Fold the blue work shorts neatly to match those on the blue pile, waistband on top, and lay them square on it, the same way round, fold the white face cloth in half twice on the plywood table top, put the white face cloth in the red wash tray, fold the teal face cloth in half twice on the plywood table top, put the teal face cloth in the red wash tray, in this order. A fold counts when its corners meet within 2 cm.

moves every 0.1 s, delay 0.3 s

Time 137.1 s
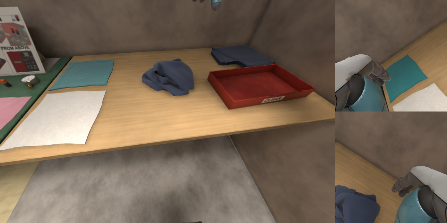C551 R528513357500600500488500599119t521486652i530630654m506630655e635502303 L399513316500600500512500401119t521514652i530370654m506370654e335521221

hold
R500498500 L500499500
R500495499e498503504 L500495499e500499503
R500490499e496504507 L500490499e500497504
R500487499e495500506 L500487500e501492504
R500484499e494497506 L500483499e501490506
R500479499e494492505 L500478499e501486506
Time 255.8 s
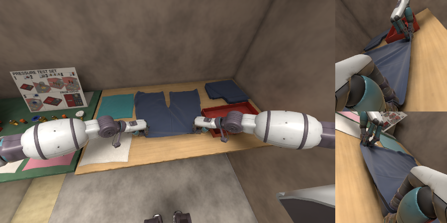C551 R549669347485598509417483554000t521546654i525566655m509556579e665570273 L468669342519598511417522449000t519455654i529438655m506437655e348580263

L499504500499500501500
hold
hold
hold
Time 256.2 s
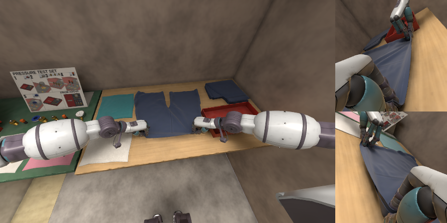C551 R549670347486599509417483554000t521546654i525566655m509556579e664571274 L468670342518598511417521449000t519455654i529438655m506438655e349581264

hold
L500500500500500500500
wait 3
Lt506467487i499521491m500511494
Lt505481493i500508497m500500497
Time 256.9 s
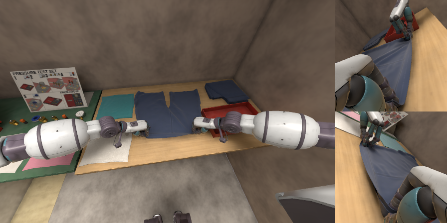C551 R549670347486599509417483554000t521546654i525566655m509556579e664571274 L469671342518598511417521449000t519455654i529438655m506438655e349581264

Lt503505499i500486501m500487500
Lt502519500i500474501m501475500
Lt502524500i500472499m500478500
Lt500518500m500484499
Lt500506500i500492499m500492500
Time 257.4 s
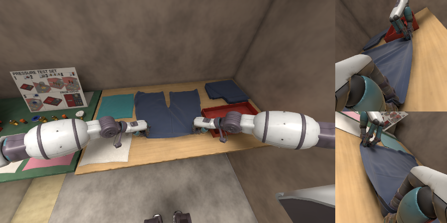C551 R549670347486599509417483554000t521546654i525566655m509556579e664571274 L468671342518598511417521449004t521455653i530432656m506430655e349581264

Lt500501500i500499500m500497500
hold
hold
Lt500499500
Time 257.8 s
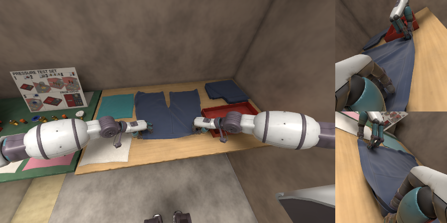C551 R549670347486599509417483554000t521546654i525566655m509556579e664571274 L468671342518598511417521449047t521476653i530408654m506409654e349581264

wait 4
L497494500
L494488500500500501500
L493480500
L494475500
L497471502500500501500
L500469506499500502500
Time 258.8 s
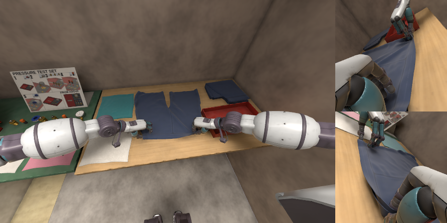C551 R549670347486599509417483554000t521546654i525566655m509556579e664571273 L467668342517598511417520449046t521475653i530409655m506409654e348579263

L503469510497500503500
L505469515497500504500
L507471519498500504500e507487521
L509472522498500503500e509487524
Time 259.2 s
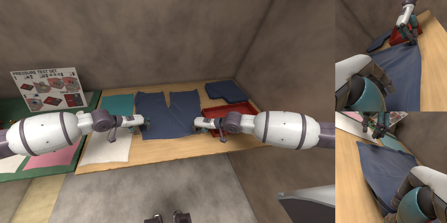C551 R549670347486599509417483554000t521546654i525566655m509556579e665571274 L465657343516598510416519449046t521475653i530409655m506409654e346574262

L511474524498500503500
L512478523498500503500
L511483520
L509488515499500501500
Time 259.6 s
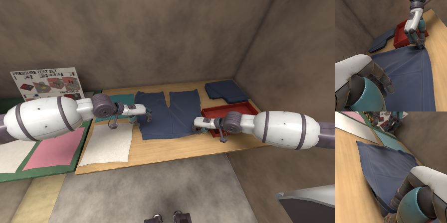C551 R549670347486599509417483554000t521546654i525566655m509556579e664571274 L468644351510599507416513448046t521475653i530409655m506409654e348568270

L505495507
L502498503
hold
hold
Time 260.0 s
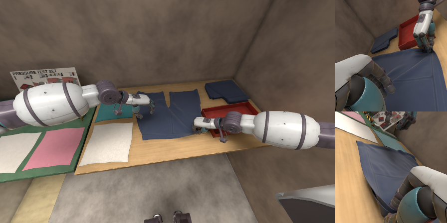C551 R549670347486599509417483554000t521546654i525566655m509556579e664571273 L472637359507600505415509448046t521475653i530409655m506409654e353566279

R500500499
B501500500
R501500497 B502500500
R501500496 B504500500
R501501494 B506500500
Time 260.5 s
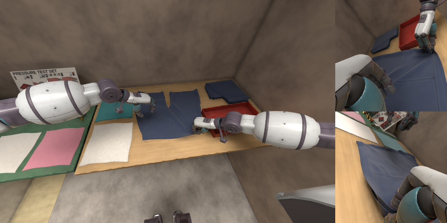C551 R549670347486599509417483554000t521546654i525566655m509556579e664571273 L473636360507600505415509448046t521475653i530409655m506409654e353566280

R500501493 B508500500
R501500491 B509500500
R501500489 B510500500
R502501488 B512500500
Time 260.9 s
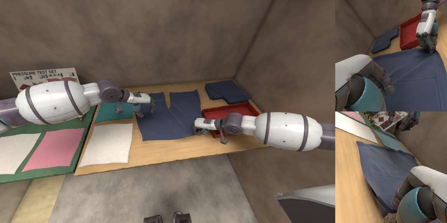C551 R549670345486599509417483554000t521546654i525566655m509556579e665571272 L473636360507600505415509448046t521475653i530409655m506409654e353566280

R502501487 B513500500
R501500487 B514500500
R501500486 B515500500
R502500485 B516500500
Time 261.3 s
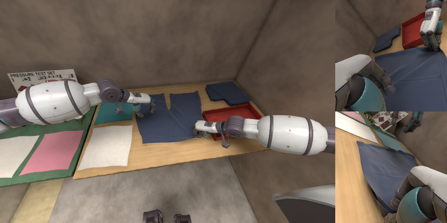C551 R550670340486599509417483554000t521546654i525566655m509556579e666570269 L473636360507600505415509448046t521475653i530409655m506409654e353566280

R502501483 B516500500
R502501483 B516500500
R502500483 B517500500
R502500484 B517500500
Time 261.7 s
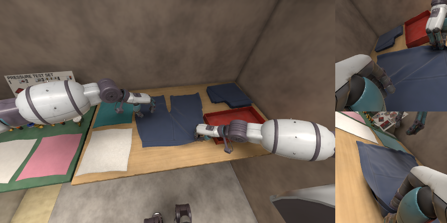C551 R551670334486599509417483554000t521546654i525566655m509556579e668569265 L473636360507600505415509448046t521475653i530409655m506409654e354566279

R502501484 B517500500
R502500484 B516500500
R502500485 B515500500
R502500485 B515500500
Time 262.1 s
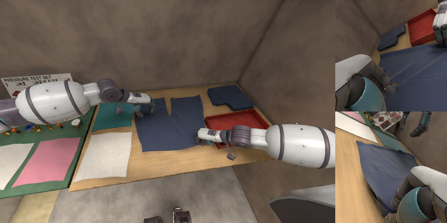C551 R551670327486599509417483554000t521546654i525566655m509556579e670567261 L473636360507600505415509448046t521475653i530409655m506409654e354566279

R501500486 B514500500
R501500487 B513500500
R501500489 B512500500
R502500489 B511500500
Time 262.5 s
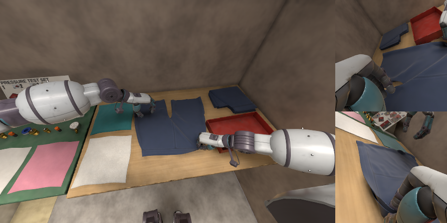C551 R552670320486599509417483554000t521546654i525566655m509556579e671565258 L473636360507600505415509448046t521475653i530409655m506409654e353566280

R502500491 B509500500
R501500492 B507500500
R501500494 B506500500
R500500496 B504500500
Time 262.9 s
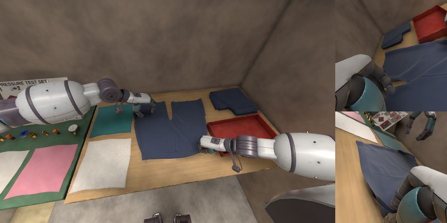C551 R553670316486599509417483554000t521546654i525566655m509556579e672564255 L473636359507600505415509448046t521475653i530409655m506409654e353566280

R500501498 B503500500
R500501498
R500500499
hold
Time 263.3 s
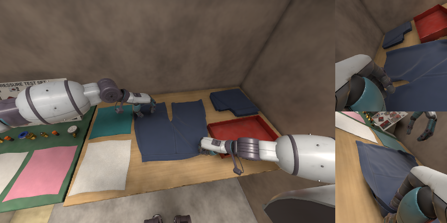C551 R553670314486599509417483554000t521546654i525566655m509556579e672563255 L473636359507600505415509448046t521475653i530409655m506409654e353566280

hold
hold
L508500505i500499500m500499500
L518500510500501500500t500503500i500497500m500497500
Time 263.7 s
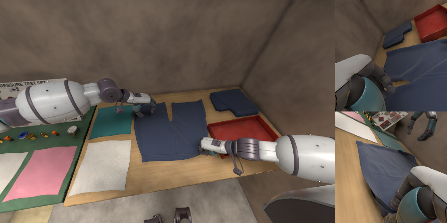C551 R553670313486599509417484553000t521546654i525566655m509556579e672563255 L473636360507600505415509448046t521475653i530409655m506409654e353566280

L529500516
L536501521499501501500
L543501525499502501500e534504539
L546500527500502501500e538502540
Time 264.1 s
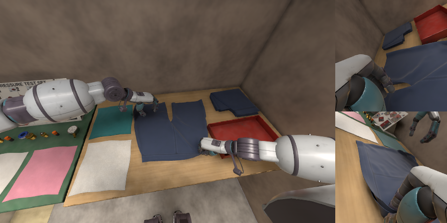C551 R553670314486599509417484553000t521546654i525566655m509556579e672563255 L478636362507600505415509448049t521477653i530407655m506407654e356567284

L547500527500502501500e541503538
L547502526e543505536
L547502527500501501500e544504533
L546502527500502501500e545504531
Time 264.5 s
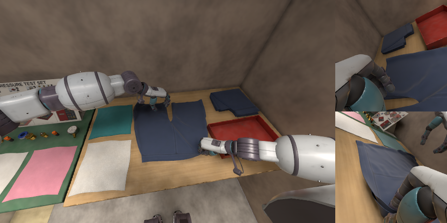C551 R553670313486599509417484553000t521546654i525566655m509556579e672563255 L496637373506600503413506451051t521478653i530406655m506406654e370569299

L546501527e545503528
L545503526501502501500e546504525
L544503526501502501500e548503523
L544503526500502500500e549502520
